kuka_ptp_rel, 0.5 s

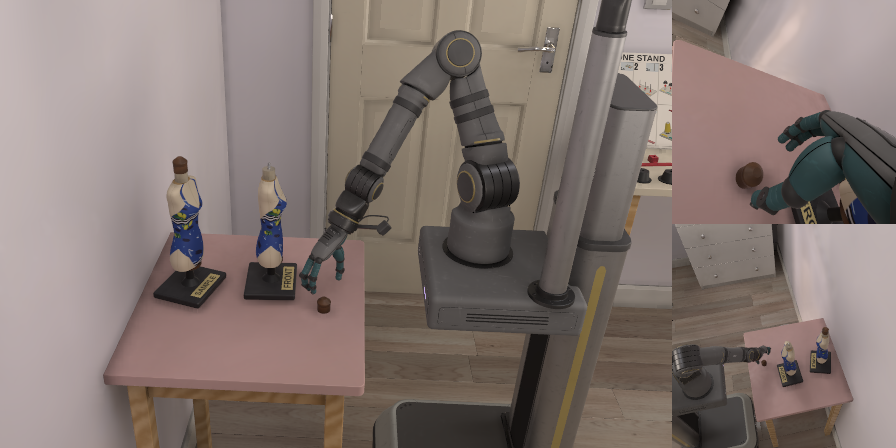R joints 66 26 71 143 -66 0 23, 382 97 812, 0 0 -100, 75 66 0, 58, tips 13 4 105, 20 75 105, 5 75 105. Torso joints 483. Base. Camera 343 1286 1627, 1 -87 -50, -100 -3 3

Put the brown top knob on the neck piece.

PTP_REL {A1 -23.27, A2 -3.96, A3 -24.57, A4 -0.43, A5 9.85, A6 -10.08, A7 -6.80}
GRIP(47.6)
SET_thumb({thumb_x -0.1, thumb_y 4.9, thumb_z 0.0})
SET_index({index_x 0.0, index_y -6.5, index_z 0.0})
SET_middle({middle_x 0.0, middle_y -6.5, middle_z 0.1})
